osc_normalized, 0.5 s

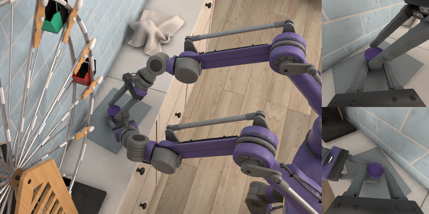R 683 -5 63, 51 51 -69, 71 -71 1, 49. L 683 0 20, 62 -62 -48, -71 -71 0, 39. Camera 279 707 1272, 17 -53 -83, -95 -33 1

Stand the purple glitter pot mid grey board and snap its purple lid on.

[0.001, -0.002, 0.036, 0.000, 0.000, 0.000, 0.02, 0.000, 0.001, 0.009, -0.009, 0.002, -0.001, 0.16]
